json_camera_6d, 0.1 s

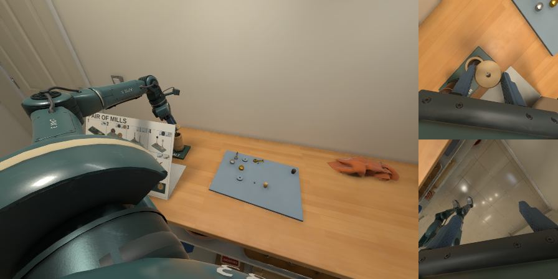R 636 293 -79, 0 80 60, 68 44 -58, 110. L -165 -65 716, 34 70 63, 25 58 -78, 49. Base. Head 47 37. Camera 1440, 0 -80 -60
{"right": {"position": [0.636, 0.293, -0.079], "rotation": [0.730, -0.411, 0.546, 0.683, 0.439, -0.583], "gripper": 0.110}, "left": {"position": [-0.165, -0.065, 0.716], "rotation": [0.907, -0.421, -0.016, 0.254, 0.578, -0.775], "gripper": 0.049}, "base": [0.000, 0.000, 0.000], "head": [0.819, 0.645]}

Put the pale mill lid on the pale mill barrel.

{"right": {"position": [0.636, 0.293, -0.079], "rotation": [0.730, -0.411, 0.546, 0.683, 0.439, -0.583], "gripper": 0.110}, "left": {"position": [-0.186, -0.061, 0.725], "rotation": [0.911, -0.411, -0.022, 0.244, 0.581, -0.776], "gripper": 0.043}, "base": [0.000, 0.000, 0.000], "head": [0.817, 0.645]}
